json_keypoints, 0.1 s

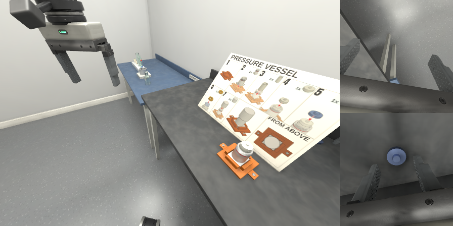R 502 -544 41, 6 -9 -99, 81 59 0, 53. L 379 260 267, 0 0 -100, 0 100 0, 110. Base. Camera 124 14 396, 75 12 -65, 16 -99 0
{"right": {"points": [494.1, -533.5, 160.2, 472.3, -565.6, 40.9, 531.4, -522.1, 40.9]}, "left": {"points": [379.4, 260.6, 386.9, 379.3, 325.3, 266.8, 379.5, 195.3, 267.0]}, "base": [0.0, 0.0, 0.000]}

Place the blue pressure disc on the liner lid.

{"right": {"points": [494.1, -533.4, 157.4, 472.3, -565.6, 38.1, 531.5, -522.0, 38.2]}, "left": {"points": [379.2, 260.6, 387.0, 379.1, 325.3, 266.9, 379.3, 195.3, 267.2]}}
